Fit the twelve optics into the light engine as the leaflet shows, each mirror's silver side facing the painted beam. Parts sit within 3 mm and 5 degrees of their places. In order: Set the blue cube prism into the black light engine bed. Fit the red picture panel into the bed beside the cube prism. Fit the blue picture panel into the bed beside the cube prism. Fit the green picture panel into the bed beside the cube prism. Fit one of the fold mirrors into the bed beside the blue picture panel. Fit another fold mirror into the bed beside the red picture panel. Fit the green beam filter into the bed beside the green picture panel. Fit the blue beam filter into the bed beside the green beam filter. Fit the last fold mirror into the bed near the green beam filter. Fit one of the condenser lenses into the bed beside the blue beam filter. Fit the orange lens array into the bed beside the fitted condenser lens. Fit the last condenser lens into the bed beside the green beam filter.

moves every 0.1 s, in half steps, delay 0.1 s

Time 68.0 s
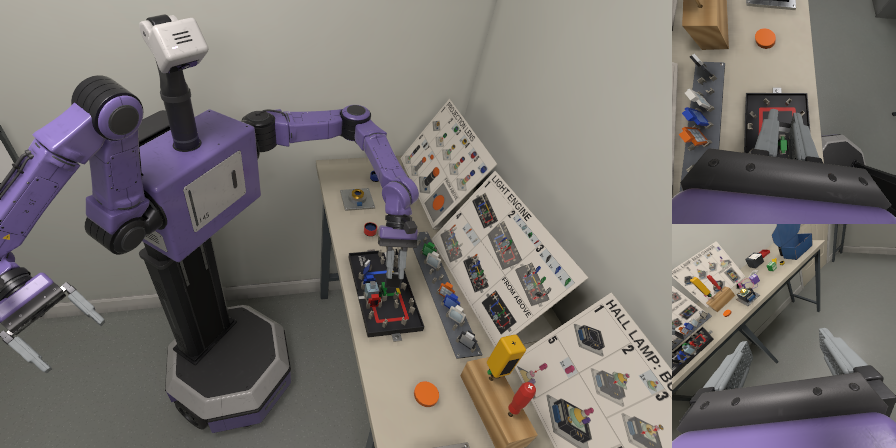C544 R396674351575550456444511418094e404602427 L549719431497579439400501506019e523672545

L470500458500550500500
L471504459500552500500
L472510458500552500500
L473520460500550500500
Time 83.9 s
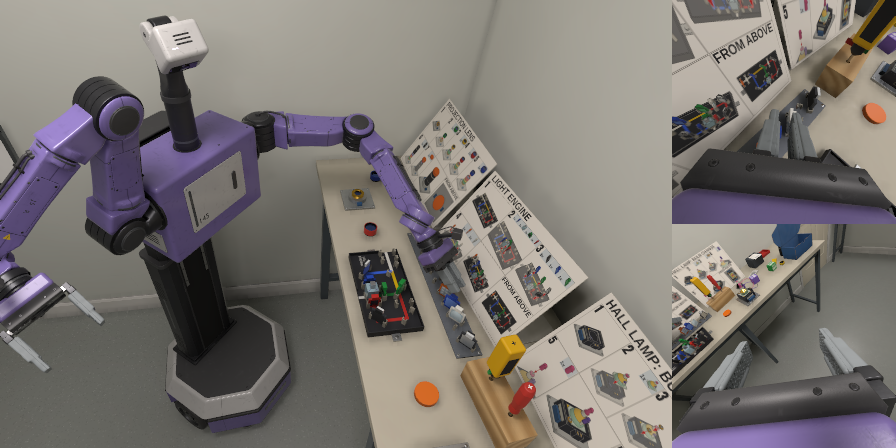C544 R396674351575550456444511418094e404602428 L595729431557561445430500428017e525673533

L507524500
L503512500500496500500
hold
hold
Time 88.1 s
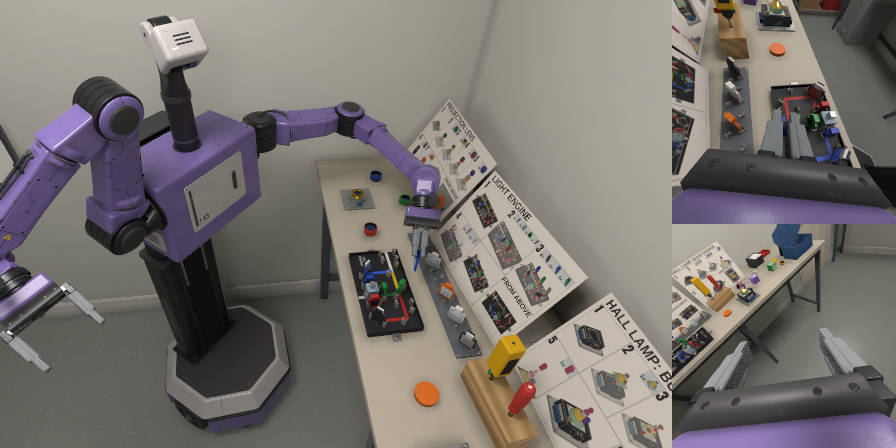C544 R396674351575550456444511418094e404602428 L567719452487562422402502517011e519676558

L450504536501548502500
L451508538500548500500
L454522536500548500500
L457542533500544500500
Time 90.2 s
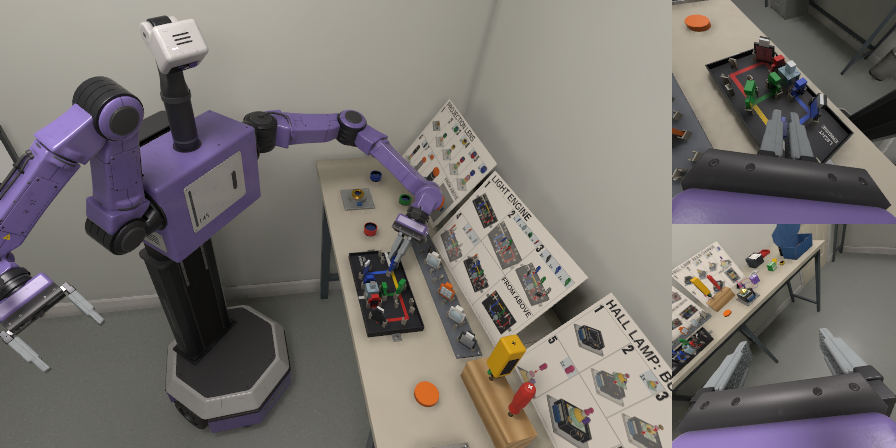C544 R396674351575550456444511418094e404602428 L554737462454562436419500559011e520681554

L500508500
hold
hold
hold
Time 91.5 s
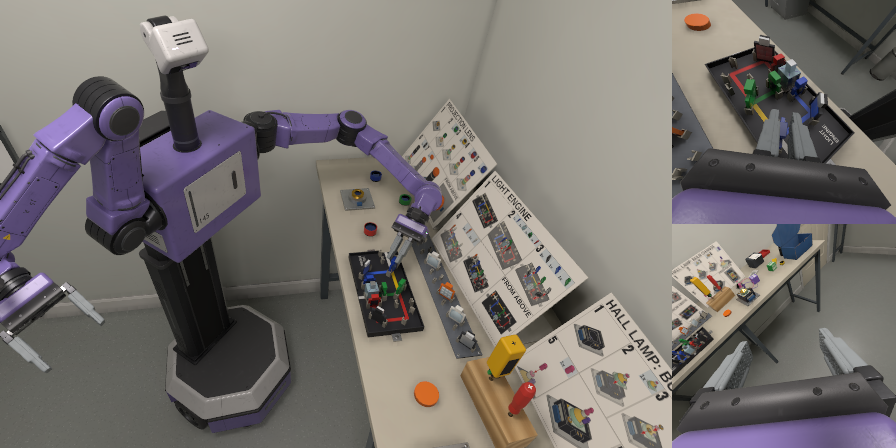C544 R396674351575550456444511418094e404602428 L554736462454562436419500559017e520681554

L536444451498466501500
L547464442498458501500
L554484434498452501500
L557492432498450501500
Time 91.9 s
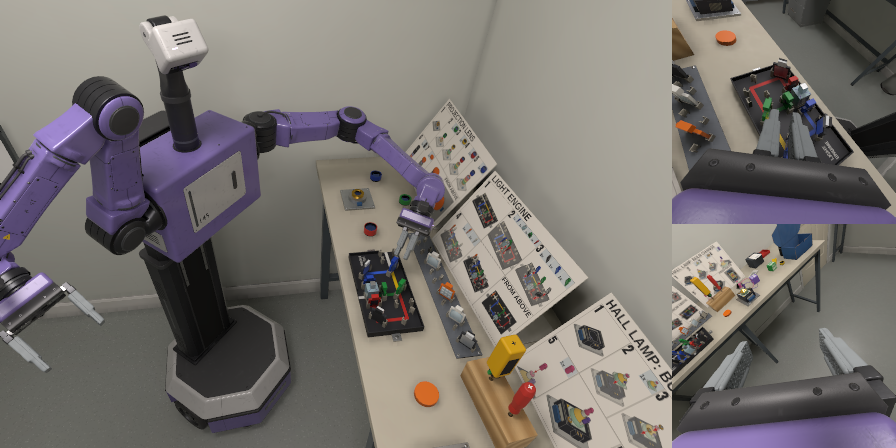C544 R396674351575550456444511418094e404602428 L558727455464561430411500546017e520678554

L556498430498450501500
L556500430499450498500
L556500430499450498500
L556500430499450498500
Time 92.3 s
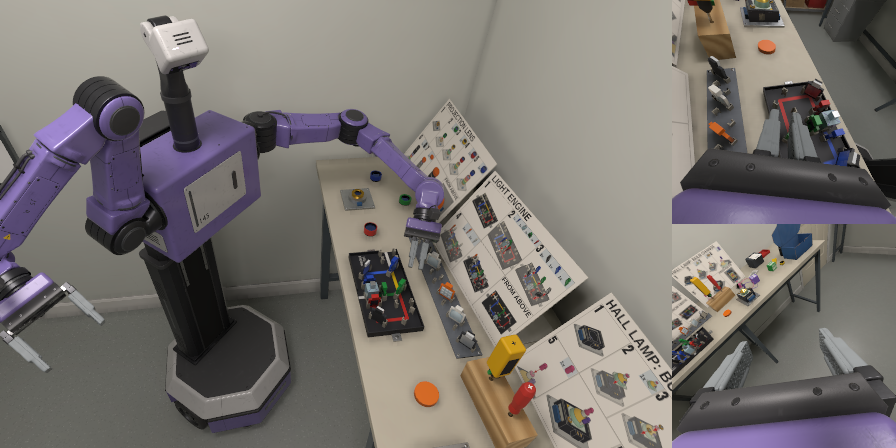C544 R396674351575550456444511418094e404602428 L567726444484561422402500520017e522678550

L556500430497450500500
L556500430499450498500
L556502430499450498500
L556500430499448498500
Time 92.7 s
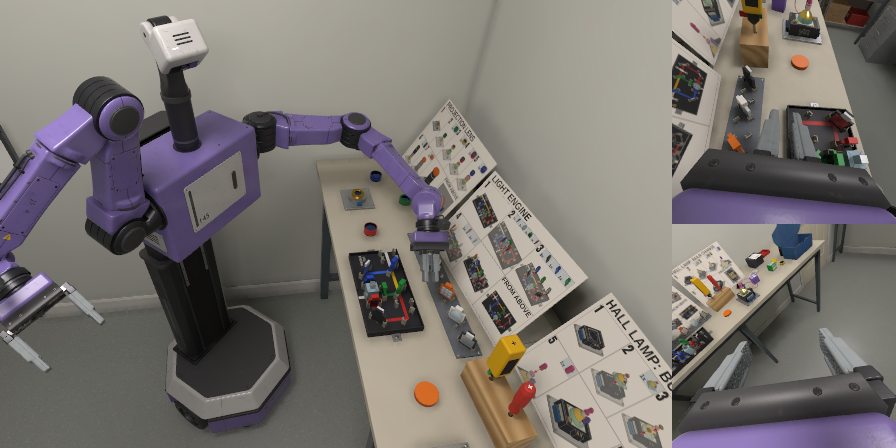C544 R396674351575550456444511418094e404602428 L576726433506560420400500493017e524678543

L556500430499448498500
L556498430499448498500
L556498430499450498500
L557498429499450498500e492458387
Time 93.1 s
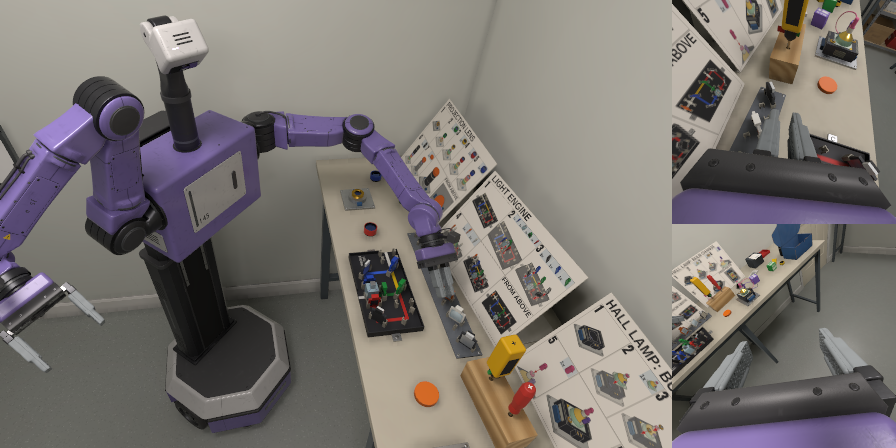C544 R396674351575550456444511418094e404602428 L584726421528560425406500465017e525672531

L558500431499450498500e485472377
L558502431499450498500
L557510432500452497500
L551520438500456497500
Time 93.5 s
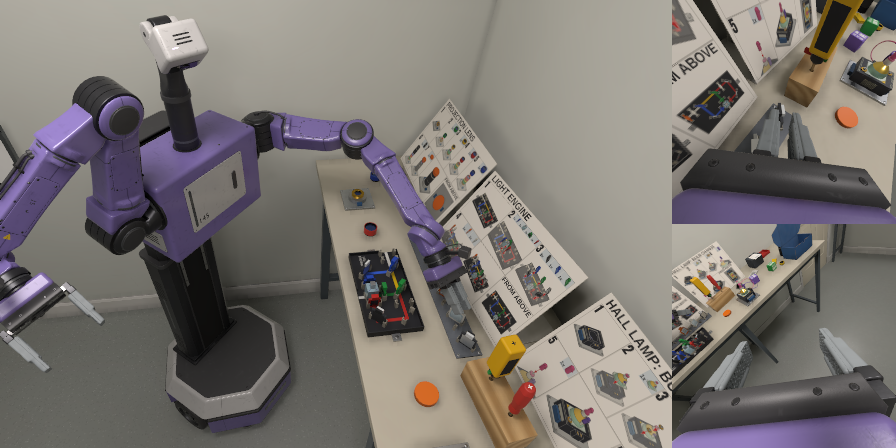C544 R396674351575550456444511418094e404602428 L593726410547560435419499441017e523668513

L536534454500466497500
L522542472499478498500
L511534487
L506520498
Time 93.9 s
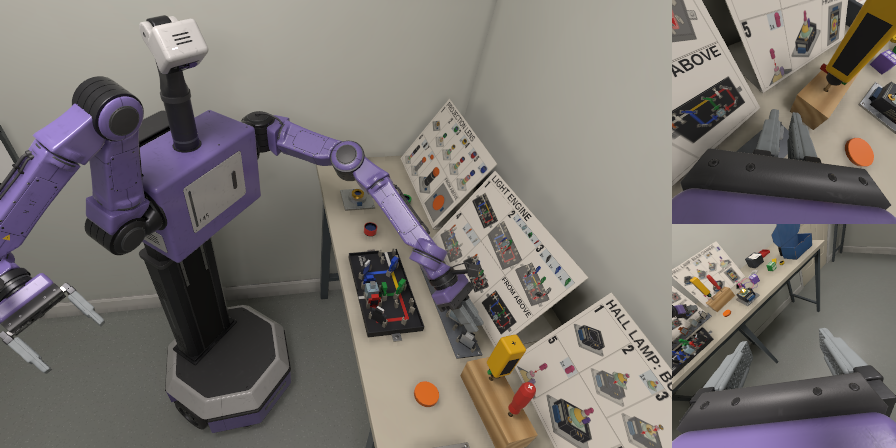C544 R396674351575550456444511418094e404602428 L600730401559559445432500426017e517674495

hold
hold
hold
hold
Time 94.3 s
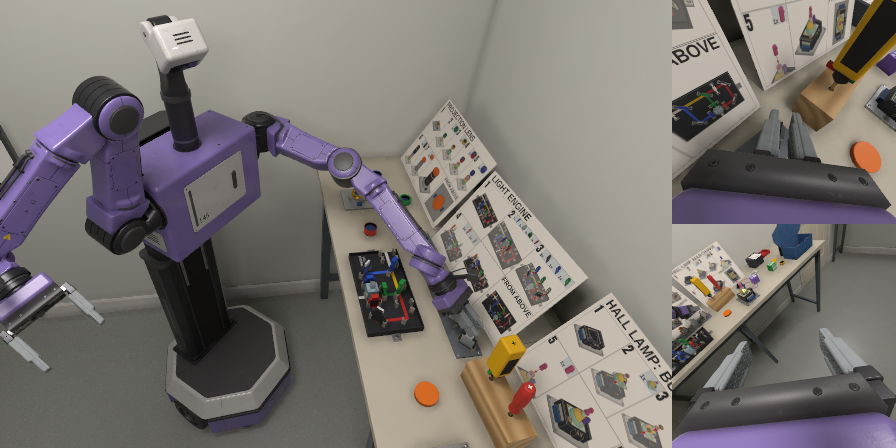C544 R396674351575550456444511418094e404602427 L600733401561559446434500425017e516677493

L500506500
L503510500
L503518500
L502520499
L499522498
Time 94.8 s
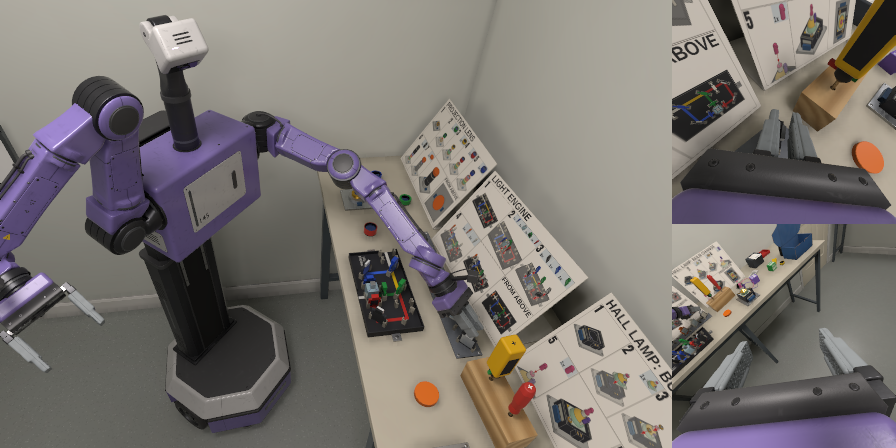C544 R396674351575550456444511418094e404602427 L601734401561559446434500425017e516678492

L500520500
L500516500
L501510502
hold
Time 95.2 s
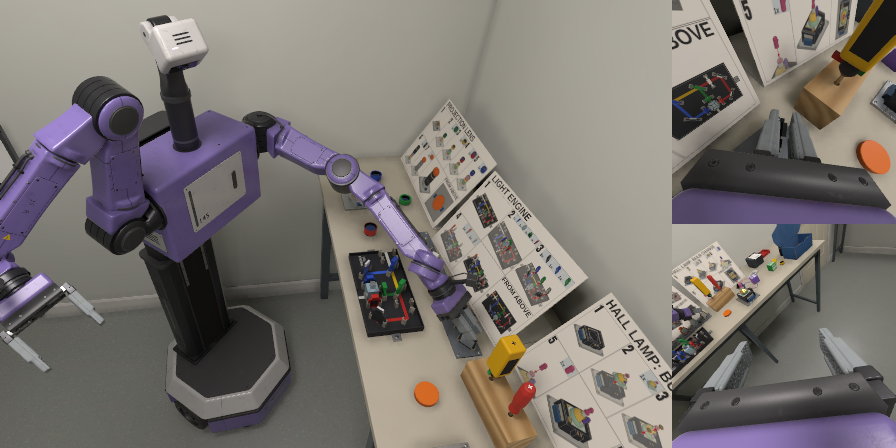C544 R396674351575550456444511418094e404602427 L601738401561559446434500425017e515681491

L500502500
hold
L500500500502500499483
L500500500
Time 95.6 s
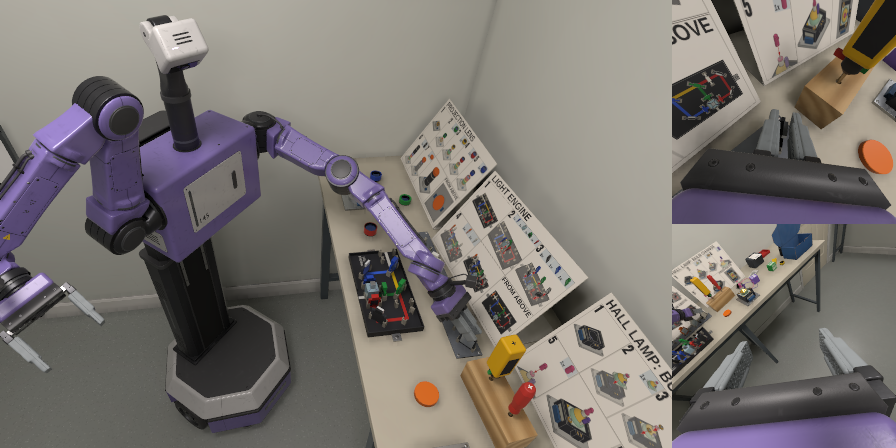C544 R396674351575550456444511418094e404602427 L601738401561559446434500425017e514682491

hold
hold
L500488500
L498468501
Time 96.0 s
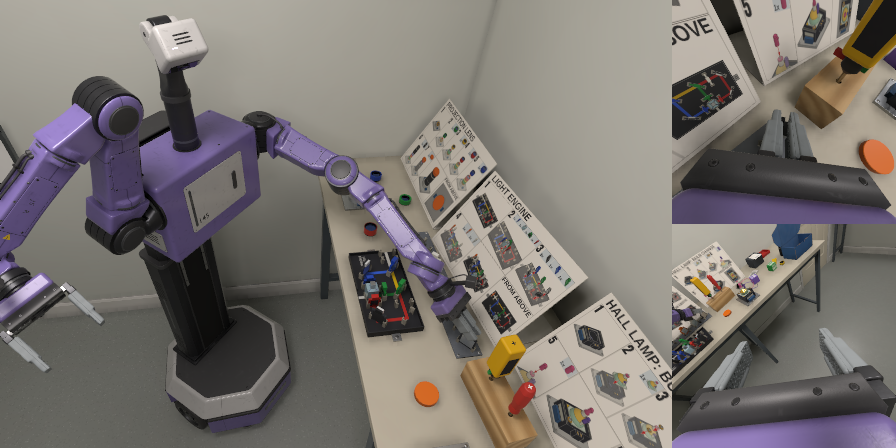C544 R396674351575550456444511418094e404602427 L601738401561559447434501425011e514682491

L497436502500502500500
L491408504498508501500
L481402508500518500500
L468420513500532500500
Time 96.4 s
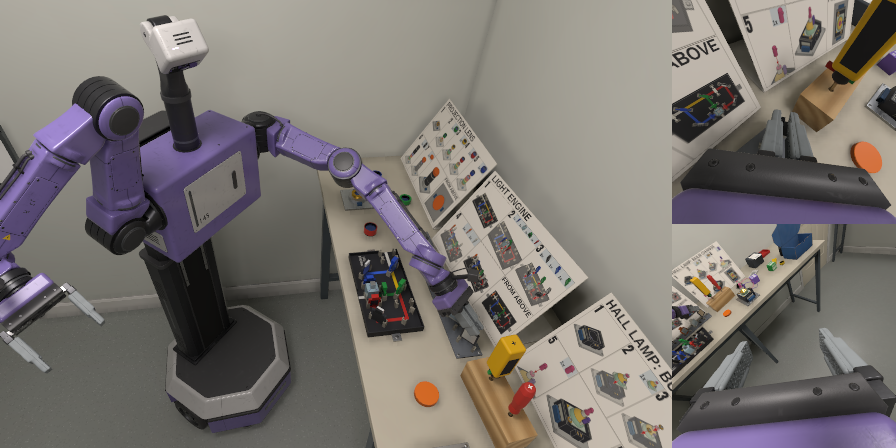C544 R396674351575550456444511418094e404602427 L600730401560559446433501426011e517675494

L458446518500542500500
L454468518498550501500
L451482518498552501500
L450490519500554500500
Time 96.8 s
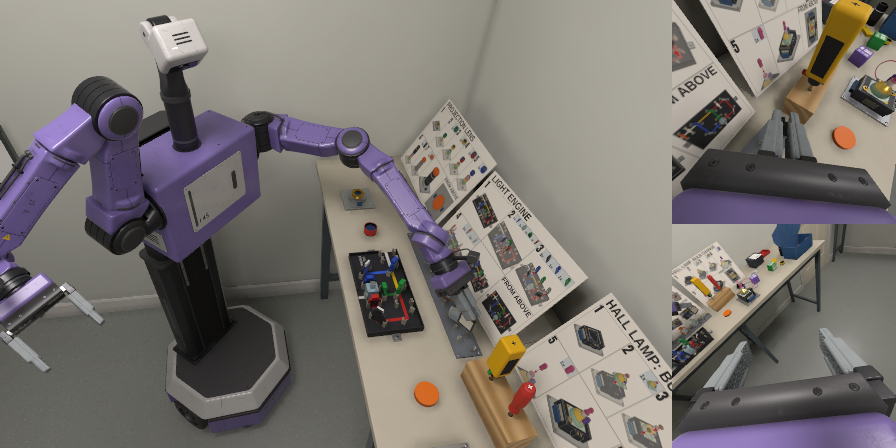C544 R396674351575550456444511418094e404602427 L595720403549559436420501440011e522668506

L450494519500554500500
L451496521499554498500
L449498522497554500500
L450500524497554500500
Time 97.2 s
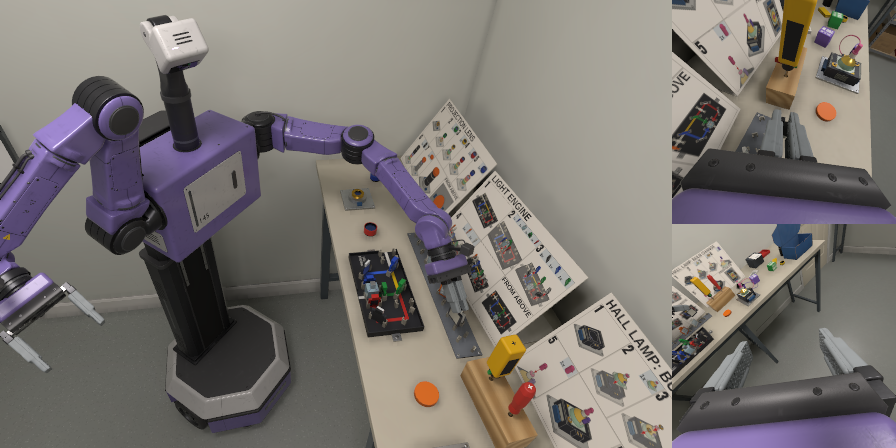C544 R396674351575550456444511418094e404602427 L587719407528560425406501466011e524673517

L449500522498554501500
L449500522498552501500
L449500522500552500500
L450500524500552500500
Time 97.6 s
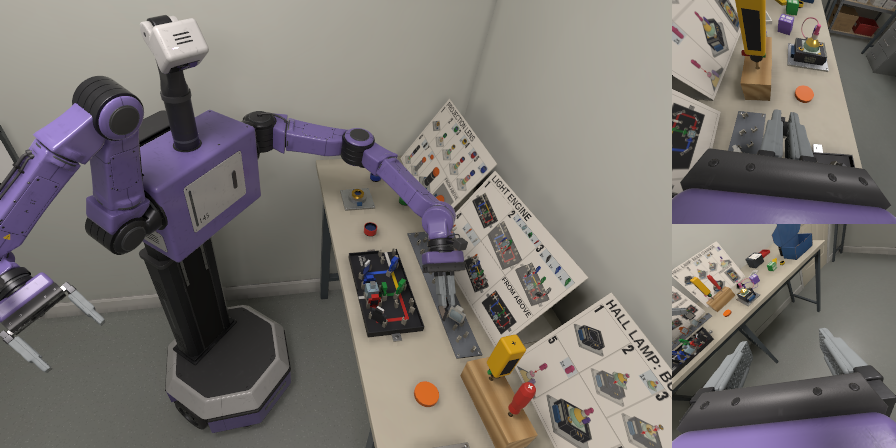C544 R396674351575550456444511418094e404602427 L579719410505559420400501494011e525678521

L450500524500552500500
L450502524500552500500
L450504524498552501500
L450508524500552500500
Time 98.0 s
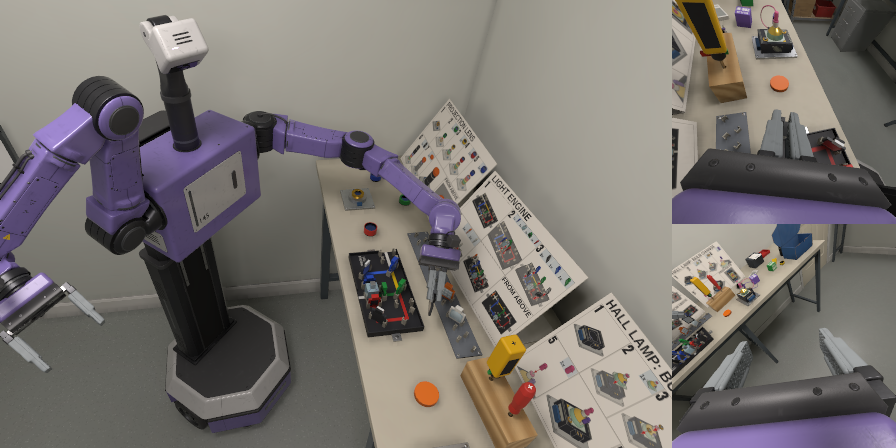C544 R396674351575550456444511418094e404602427 L571719414482560422403501523011e525679520

L450520524500552500500
L455538523500550500500
L462550520501540502500
L477558512501526502500
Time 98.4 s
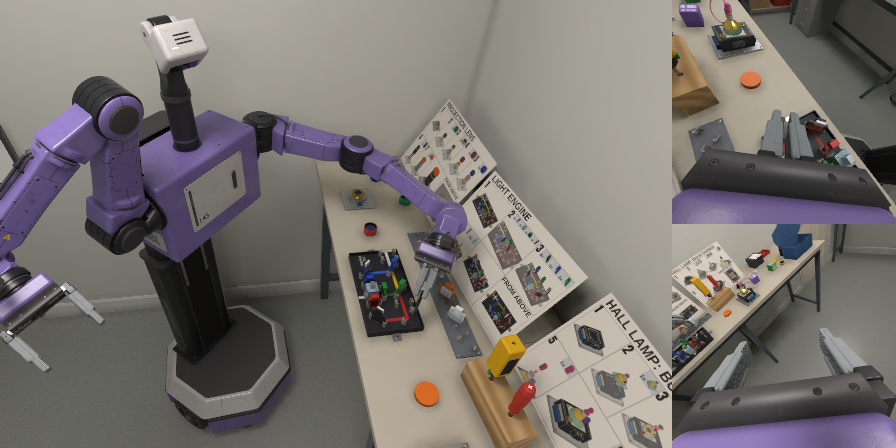C544 R396674351575550456444511418094e404602427 L563722418461560430413501550011e523680514

L487550507
L494532502
hold
hold
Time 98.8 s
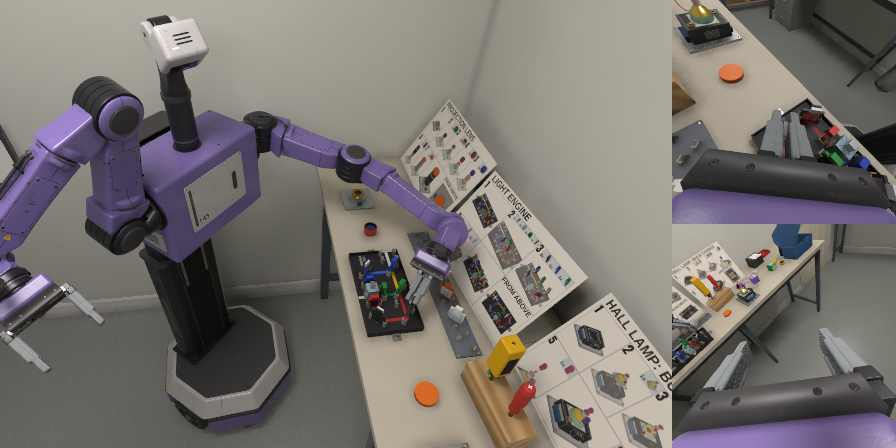C544 R396674351575550456444511418094e404602427 L560730420453560435419500559011e521684508

hold
hold
L500504500
L502510499
L500518500
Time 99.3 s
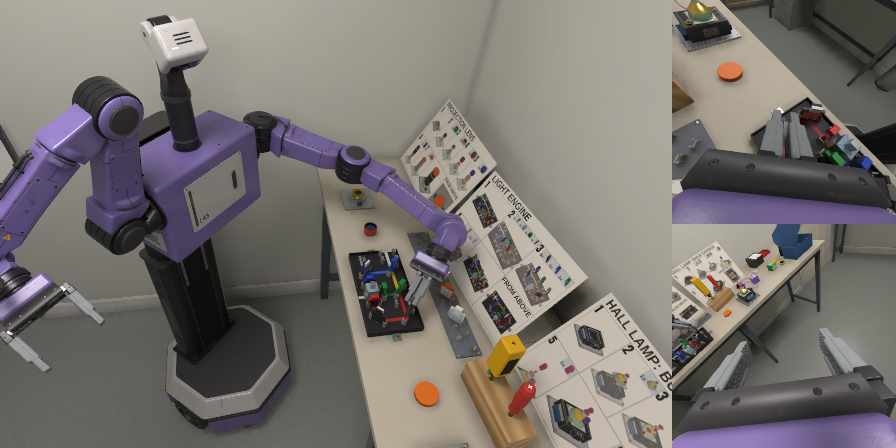C544 R396674351575550456444511418094e404602427 L560731420453560435419500559011e521684507

L500522500
L500528500
L500530500
L500528500
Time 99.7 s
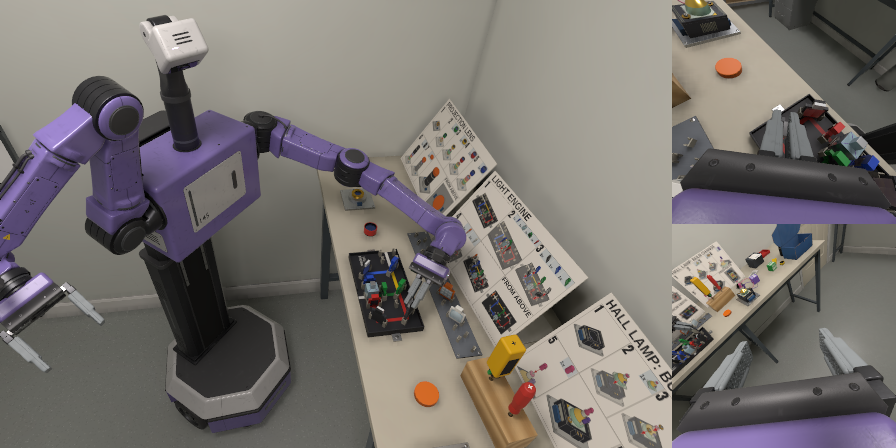C544 R396674351575550456444511418094e404602427 L560734420453560435419500559011e521685506

L502522499
L502514499
L500510500
hold
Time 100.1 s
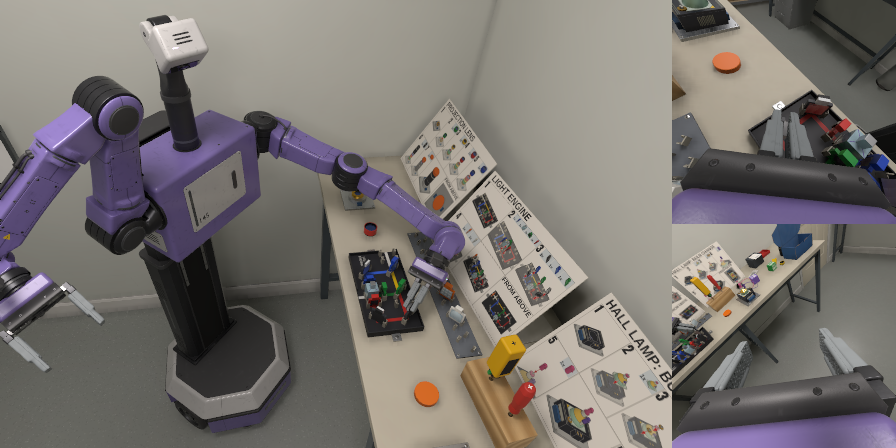C544 R396674351575550456444511418094e404602427 L560738420452560435419500559011e519687503

hold
hold
L502506499500500500510
L502506499500500500506
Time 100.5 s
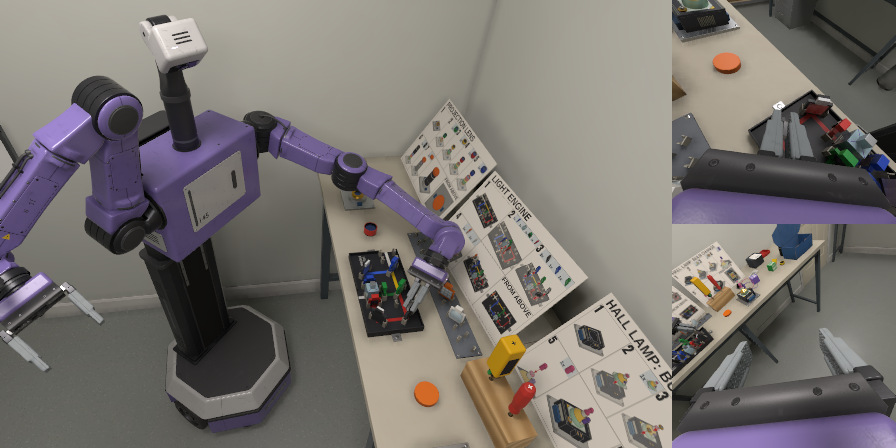C544 R396674351575550456444511418094e404602427 L560738420453560435419501559012e519687503

L502500499
L498478501
L500456503500498500500
L508436514500488500500
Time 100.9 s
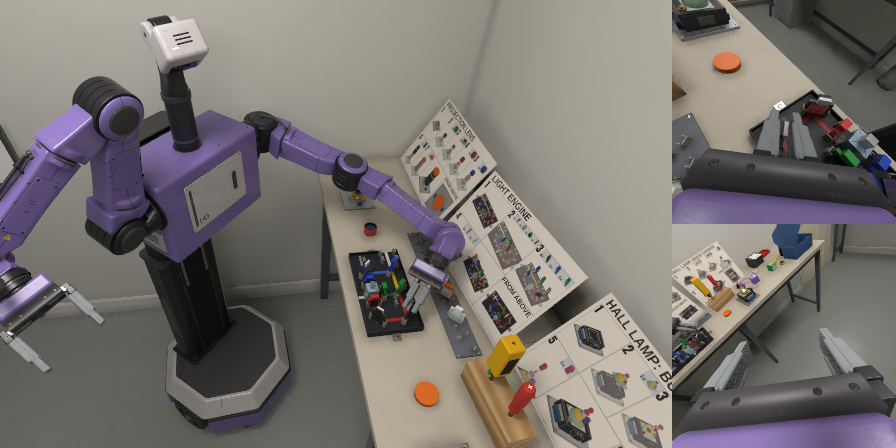C544 R396674351575550456444511418094e404602427 L560737420453560435419500559017e519687503

L516432528502478499500
L523444542502466499500
L527462552502458499500
L529480558500454500500
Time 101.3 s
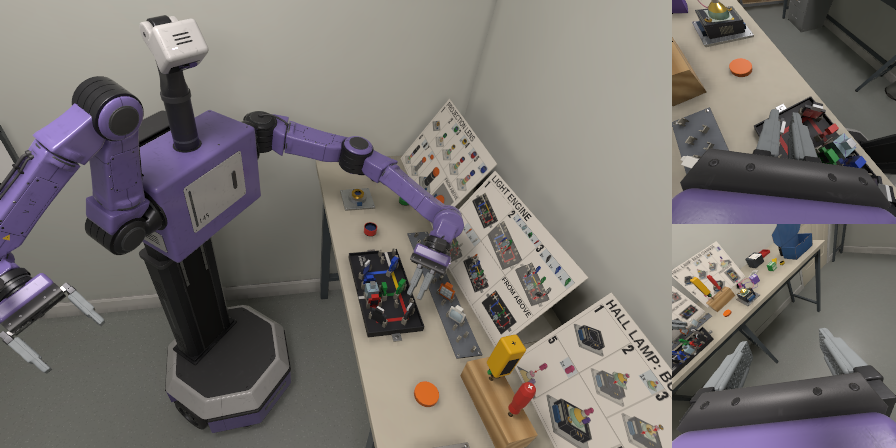C544 R396674351575550456444511418094e404602427 L563727424462561430412501548017e524683518

L529490558500452500500
L529498558500452500500
L532500558502452499500
L532500558503450500500
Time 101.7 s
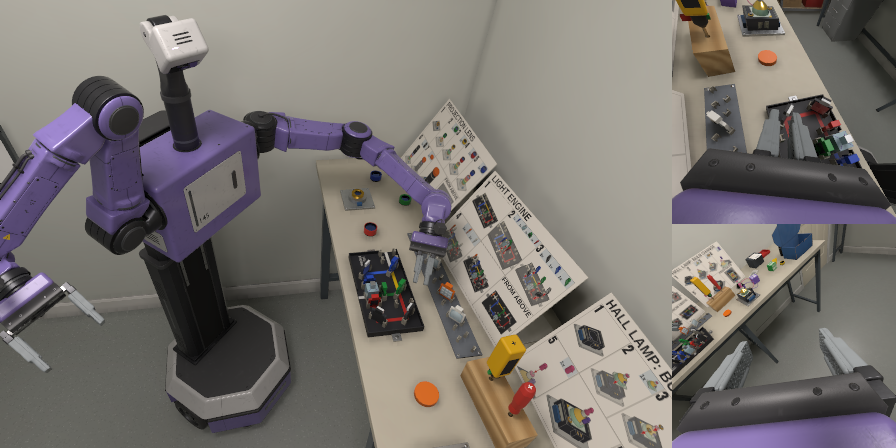C544 R396674351575550456444511418094e404602427 L568726433482561423403501523017e524682538

L532500558503450500500
L532498558501450502500
L532500558501452502500
L532500558501452502500
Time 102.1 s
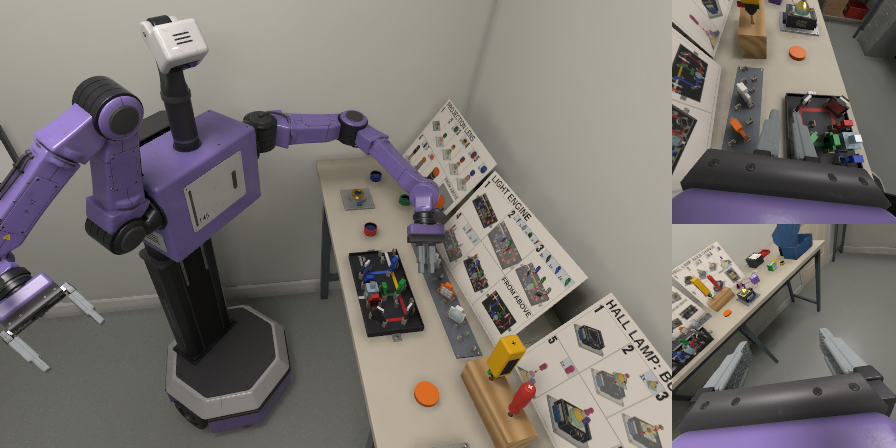C544 R396674351575550456444511418094e404602427 L574726443504562422400501495017e521680551

L534500557503452500500
L534500557503450500500
L532500558503450500500
L532500558501450502500
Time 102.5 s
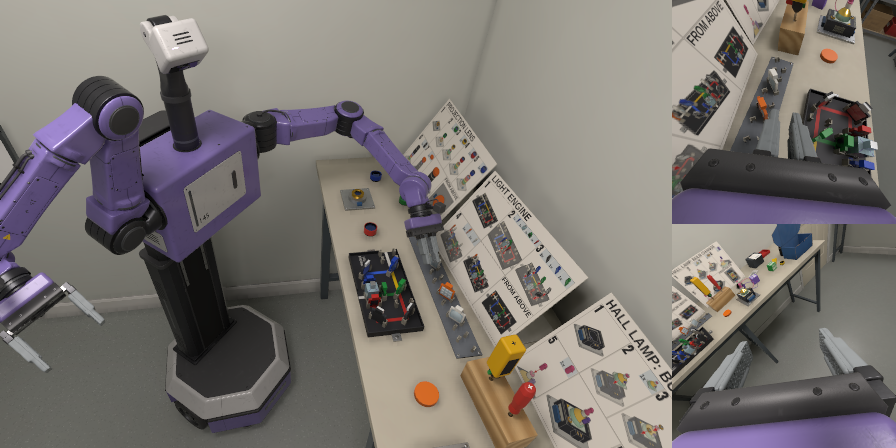C544 R396674351575550456444511418094e404602427 L579726452525563426405501468017e518676559

L532500558501450502500
L532502558501450502500
L534506557501452502500
L533514555500452500500
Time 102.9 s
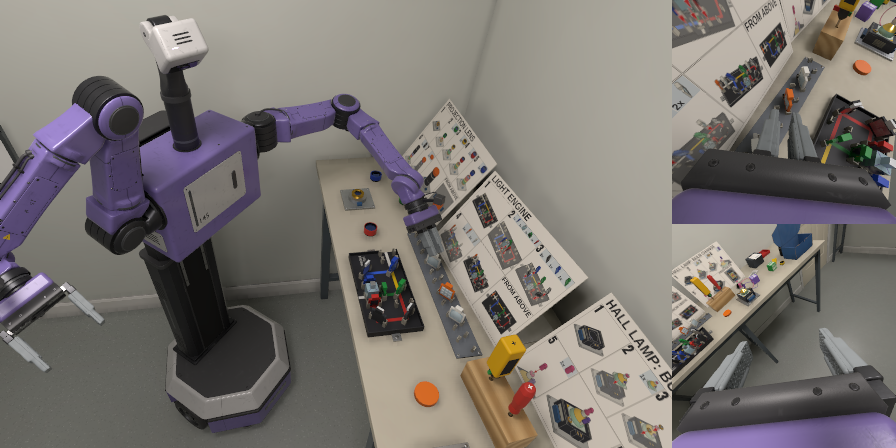C544 R396674351575550456444511418094e404602427 L585726462544564436417501444017e515673565

L531524549500456500500
L523536538500466500500
L515542524
L507534513500490500500
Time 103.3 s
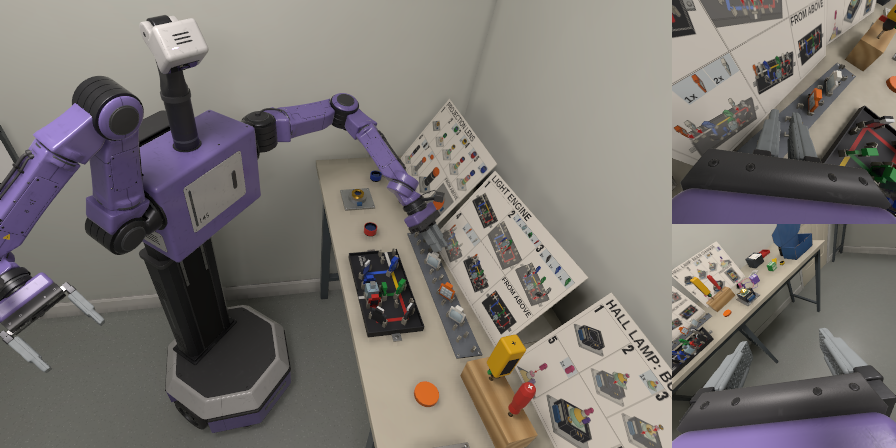C544 R396674351575550456444511418094e404602427 L589730469556564448432500427017e514674567

hold
hold
hold
L499500498
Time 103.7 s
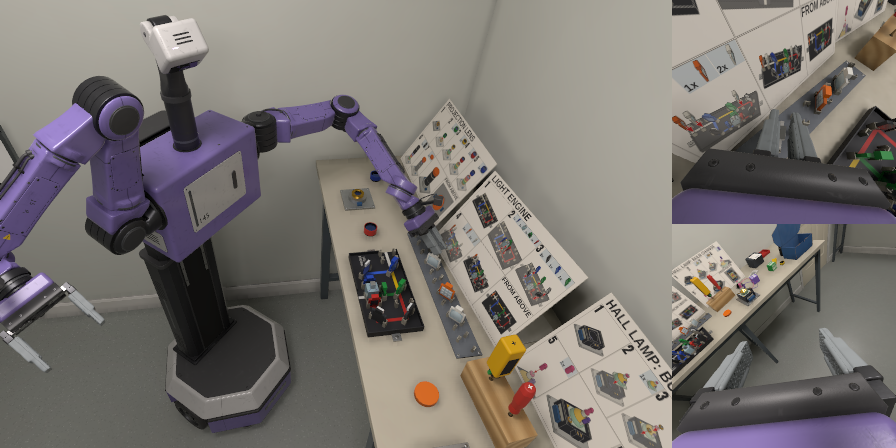C544 R396674351575550456444511418094e404602427 L590734470558564449434500425017e515675566

hold
L500504497
L502508499
L502514499
L500518500
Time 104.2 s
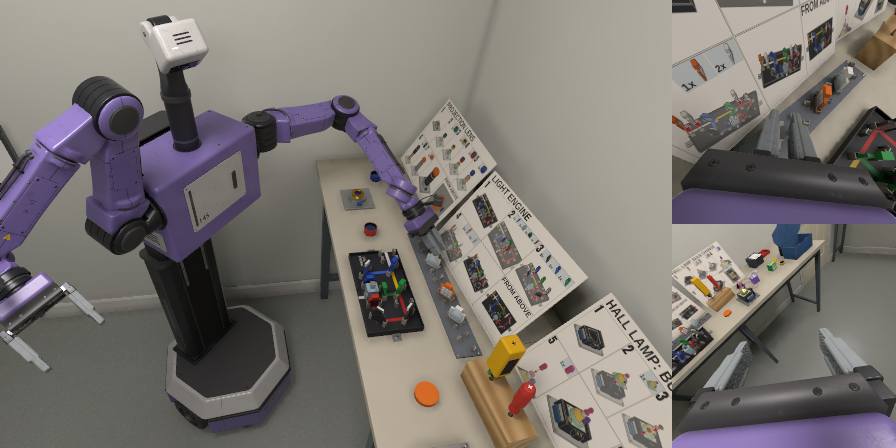C544 R396674351575550456444511418094e404602427 L590734470558564449434500425017e515675566

L500522500
L500522500
L500520500
L500514500
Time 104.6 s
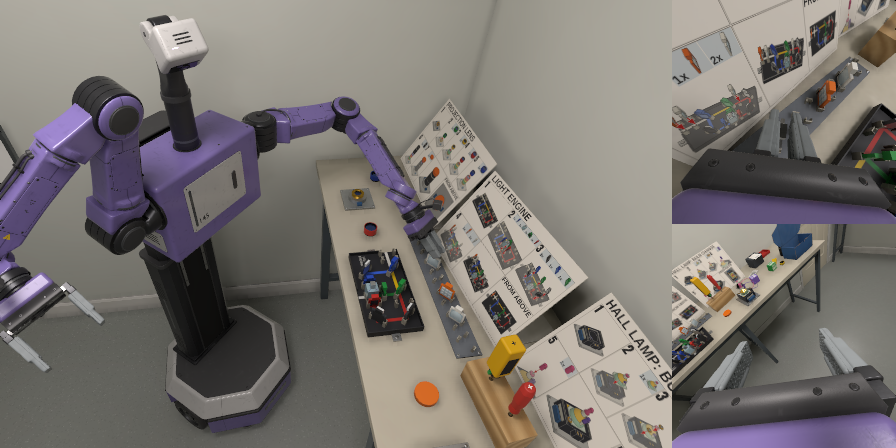C544 R396674351575550456444511418094e404602427 L590738470558564449434500425017e515676565

hold
hold
hold
L500502500500500500483
